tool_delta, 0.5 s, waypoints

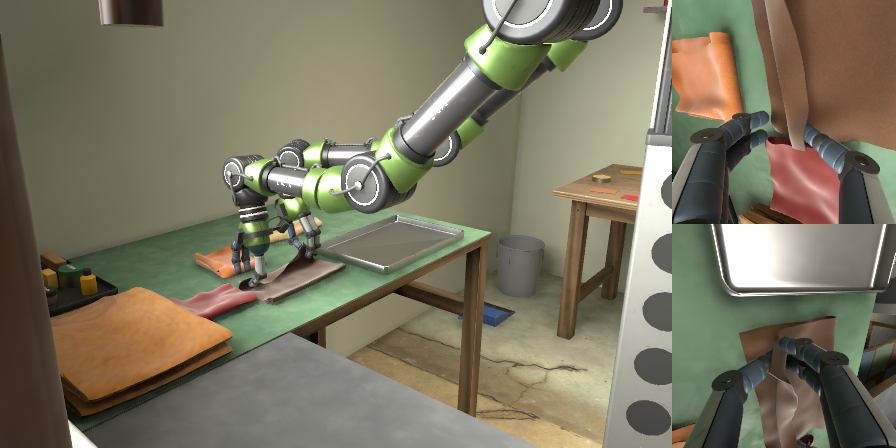R -73 499 1359, 35 90 -27, 70 -44 -56, 0, tips 0 -7 146, 12 3 147, -12 5 147. L -202 496 1210, -22 92 32, 51 39 -76, 34, tips 0 26 146, 12 -25 147, -12 -25 147. Base. Camera 534, 0 30 95, 100 1 0

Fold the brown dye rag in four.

R500500500500500500501t500518491i500486493m500485493 L500491499514500500501t500500500i500499500m500500500 B500500500
